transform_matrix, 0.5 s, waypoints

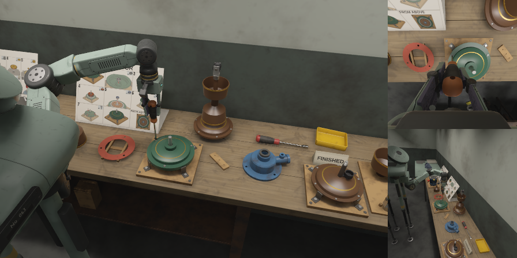R 661 -171 224, 0 0 -100, 0 -100 0, 31. Base. Camera -224 -529 934, 74 16 -65, 22 -98 1
matrix: 1.000 -0.002 0.000 0.661 -0.002 -1.000 -0.002 -0.171 0.000 0.002 -1.000 0.224; gripper: 0.031
base: 0.000 0.000 0.000

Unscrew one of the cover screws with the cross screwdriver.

matrix: 0.411 0.912 0.002 0.663 0.912 -0.411 0.000 -0.172 0.001 0.002 -1.000 0.221; gripper: 0.021
